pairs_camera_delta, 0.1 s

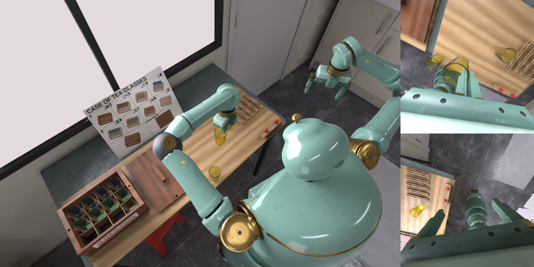R 499 -166 952, 4 52 86, 95 26 -20, 110. L 102 -18 1006, 2 56 83, 57 -68 45, 5. Base. Camera 1066, -5 -52 -85

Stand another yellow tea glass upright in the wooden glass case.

R: position x=+0 y=+0 z=+0 rotation rx=+0.0 ry=+0.0 rz=+0.0 | L: position x=-44 y=+27 z=-16 rotation rx=-0.6 ry=-0.1 rz=+0.3 grip=-5 | base forward=+0 left=+0 turn_left=+0.0
